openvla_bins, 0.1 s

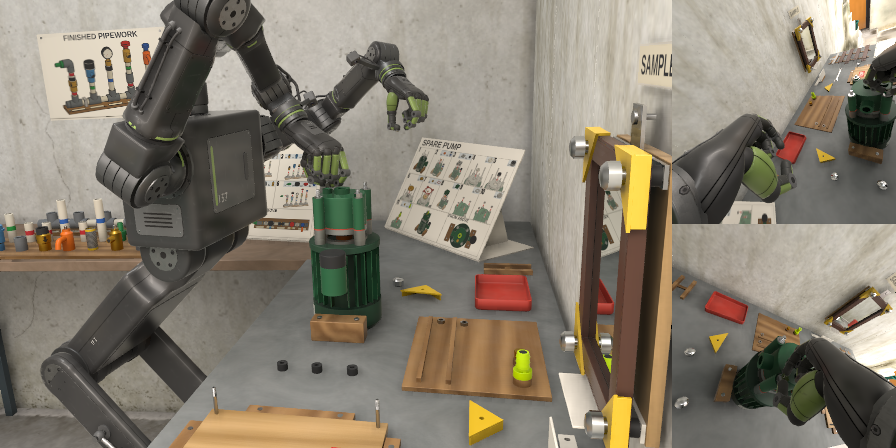R -18 -67 1175, 6 97 25, 83 9 -56, 1, tips 19 36 106, 19 59 107, 7 45 63, -10 43 56, -22 42 51. L 150 -207 1362, -4 100 1, -56 -3 83, 8, tips 18 -30 106, 18 -64 108, 6 -44 74, -10 -40 66, -22 -39 60. Base. Camera 487, -5 -97 -25

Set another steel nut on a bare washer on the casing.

128 128 128 130 171 139 0 128 128 128 128 128 128 128 128 128 128 128 128 128 128 128 128 128 128 128 128 128 23 128 128 128 128 128 128 128 128 128 128 128 128 128 128 128 128 128 128
